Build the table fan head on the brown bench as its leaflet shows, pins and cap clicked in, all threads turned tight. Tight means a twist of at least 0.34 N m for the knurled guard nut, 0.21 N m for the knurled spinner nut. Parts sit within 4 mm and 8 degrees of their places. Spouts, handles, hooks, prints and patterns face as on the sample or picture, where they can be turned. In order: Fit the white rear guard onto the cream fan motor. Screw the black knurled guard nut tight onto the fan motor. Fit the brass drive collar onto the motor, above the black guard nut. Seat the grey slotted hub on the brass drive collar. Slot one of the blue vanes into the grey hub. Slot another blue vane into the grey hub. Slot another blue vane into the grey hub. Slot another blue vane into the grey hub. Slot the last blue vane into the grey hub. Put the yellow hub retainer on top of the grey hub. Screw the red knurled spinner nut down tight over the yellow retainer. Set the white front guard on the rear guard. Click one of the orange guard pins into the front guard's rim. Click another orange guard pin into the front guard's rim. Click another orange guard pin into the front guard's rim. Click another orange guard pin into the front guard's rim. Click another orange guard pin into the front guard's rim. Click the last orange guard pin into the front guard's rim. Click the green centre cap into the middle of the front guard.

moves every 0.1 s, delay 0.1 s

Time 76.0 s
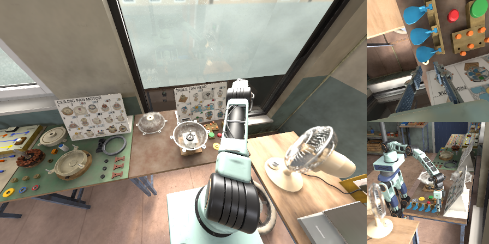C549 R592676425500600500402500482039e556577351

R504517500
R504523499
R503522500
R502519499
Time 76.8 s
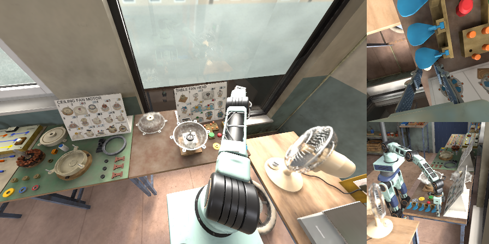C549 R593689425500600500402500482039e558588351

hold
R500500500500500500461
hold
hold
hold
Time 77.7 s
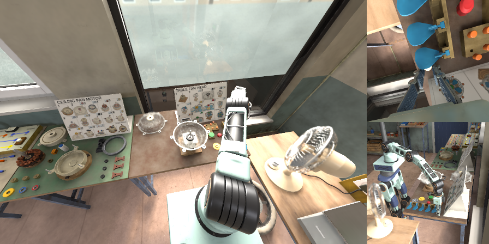C549 R593689425500600500402500482024e559588351

R499496502
R499491504
R499484505
R500480504
R500476502
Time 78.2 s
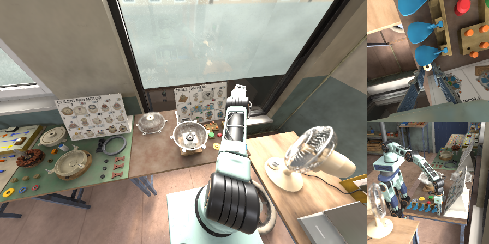C549 R593685426500600500402500482024e558588351

R499473500
R495464497
R490454493e483451497
R480451486
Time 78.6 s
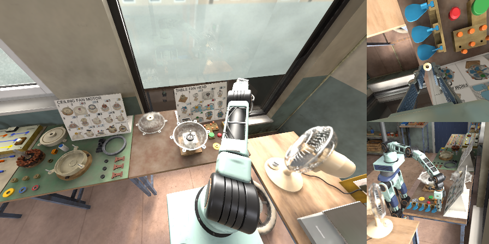C549 R592673426500600500402500482024e557576350

R471455479
R463465473
R456476469
R453485467
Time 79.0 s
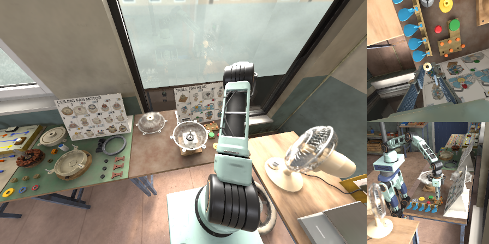C549 R580654418500600501402500482024e544549345

R451489465
R451491465499501500500
R451491465
R452491466
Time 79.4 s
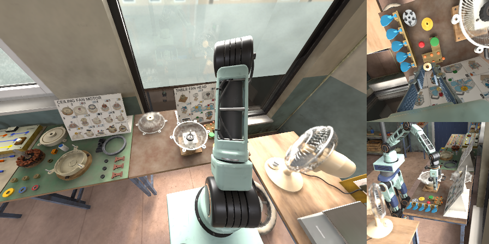C549 R559648402500600501402501482024e531530335

R452491466
R452491466
R452491466
R451491465
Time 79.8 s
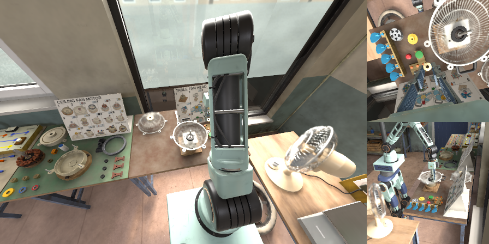C549 R538644387501600501402501482024e520518322

R452492467
R459494472e484488477
R467496477
R477499484
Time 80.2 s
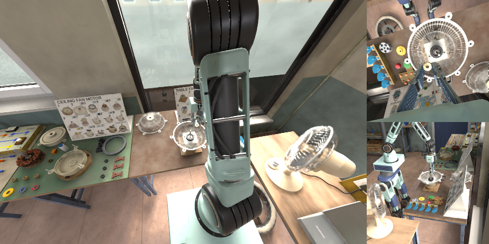C549 R518641373501600500402501482024e513511310

R486501490
R492502494
R496503497
hold
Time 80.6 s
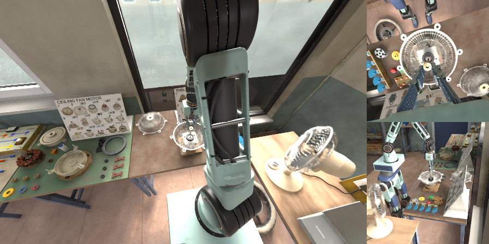C549 R511641367500600500402500482024e510509306

hold
hold
hold
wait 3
R500503500
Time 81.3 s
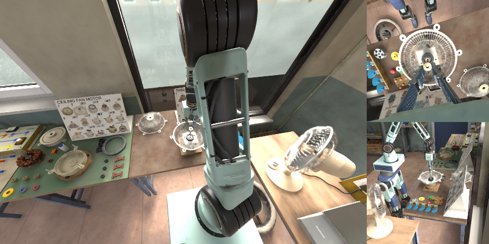C549 R510642367500600500402500482024e510509306

R500506500
R500507500
R499506500
R499505500
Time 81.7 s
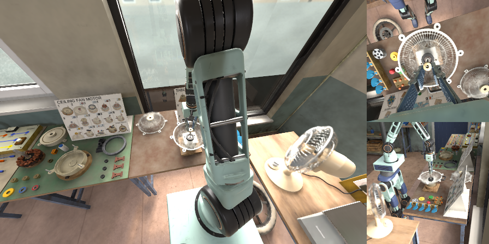C549 R510644367500600500402500482024e510510307

R500504500
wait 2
R500500500
hold
R500502500
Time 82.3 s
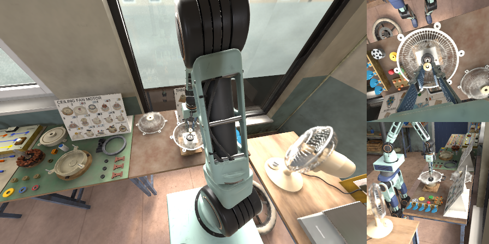C549 R510645367500600500402500482024e509511309

R500509500
R500517500
R500523500
R500525500
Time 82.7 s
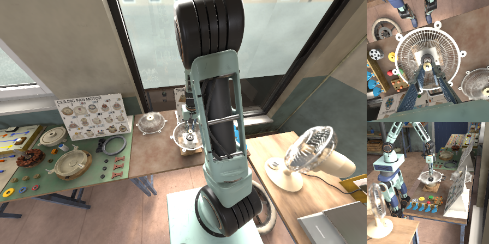C549 R510649367500600500402500482024e509512311

R500521500
R501515500
R500509500
R500505500
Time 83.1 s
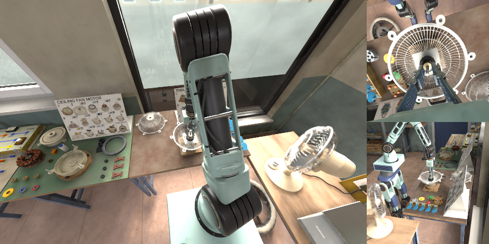C549 R510658367500600500402500482024e508517317

R500503500
hold
hold
R500501500
R500500500500500500512
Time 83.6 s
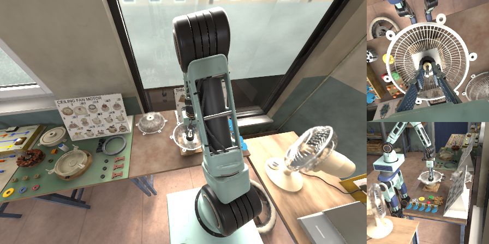C549 R510659367500600500402500482024e508517318

hold
hold
hold
R500498500
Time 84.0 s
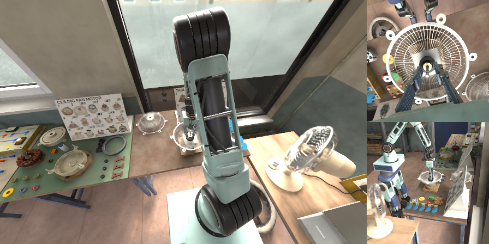C549 R510659367500600500402500482036e508517318

R500489500
R500478500
R504465499500502500500
R511458498500505500534
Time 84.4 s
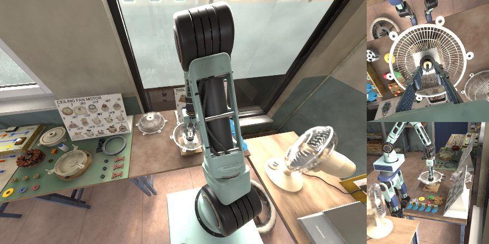C549 R510655367500600500402500482036e508515315

R527467496500513500500
R543484495500522500500
R554500494500527500500
R558510493500528500500
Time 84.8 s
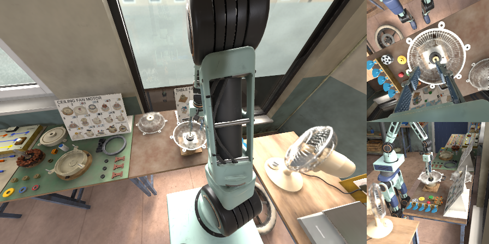C549 R522641366500600500400500501058e514508306

R559514492500529500500e511507516
R559514492500529499500e512509518
R558513492500528499500e516510519
R558514492500528499500
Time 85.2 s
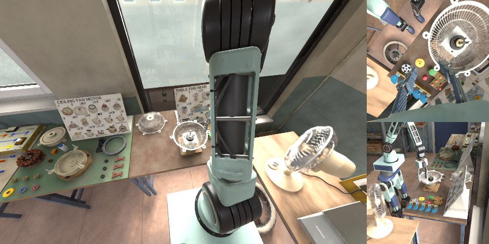C549 R547646363499600500410499544070e520510311

R556517492500527499500
R553522493500526499500
R540531495500520500500
R526539496500513500500
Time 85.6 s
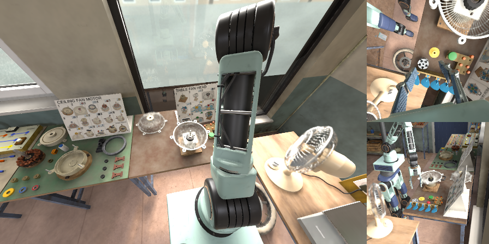C549 R571654359500600500435500576070e530517322

R513540498500506499500
R504536500
R500526500
R499517500
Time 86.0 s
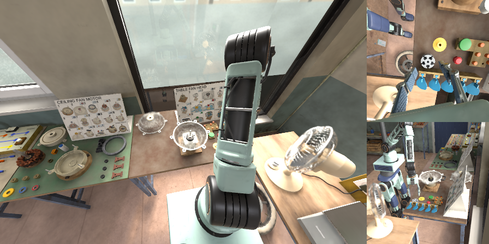C549 R579671358500600499446500584070e539528332

R499510500
R500506500
hold
hold
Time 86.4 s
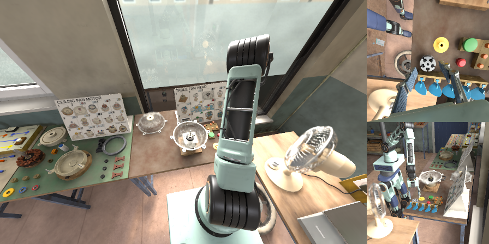C549 R579676358500600500445500584070e542531334

hold
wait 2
R499507500
R498514499
R499518499
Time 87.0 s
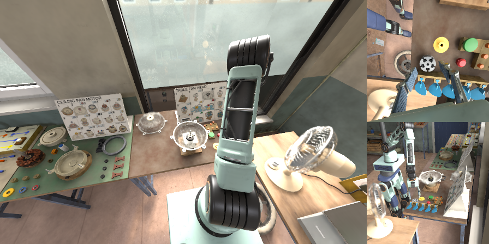C549 R579677358500600500445500584070e542532335

R500517500
R500513500
R500510500
R500506500
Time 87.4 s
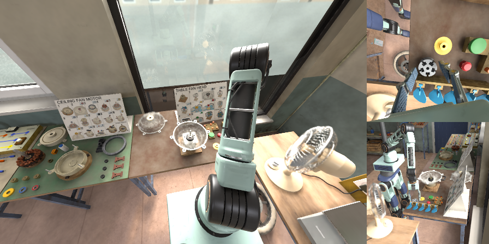C549 R578684358500600500445500584070e545536338

R500504500
hold
hold
hold
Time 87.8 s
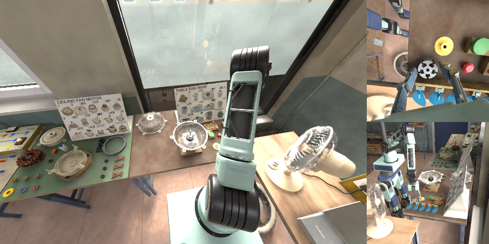C549 R578686358500600500445500584070e546537338

R500500500500501500460
R500500500500501500460
R500500500500500500460
R500500500500500500460
R500500500500500500490
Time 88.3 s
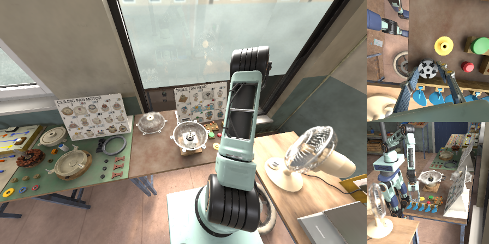C549 R578686358500600500446500584056e546537338

R500500500500500500490
R500500500500500500490
hold
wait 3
R500490500
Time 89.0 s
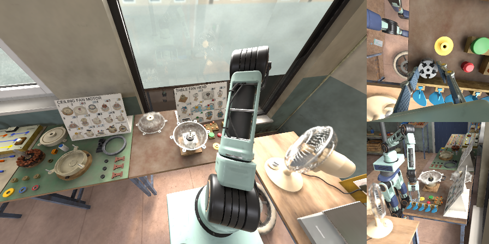C549 R578686358500600500446500584055e546538338

R500477500
R497463500500498500500
R491453501500495500500
R482448502500492500500e467467474
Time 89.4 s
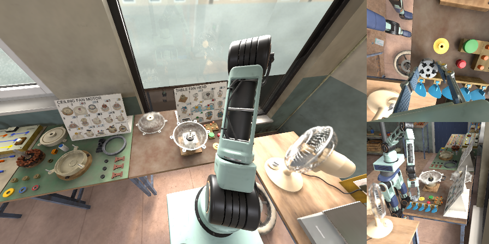C549 R577674358500600500444500583055e542531334

R473448503499487500500
R462456504499482500500
R454464506499478500500
R448473506499475500500
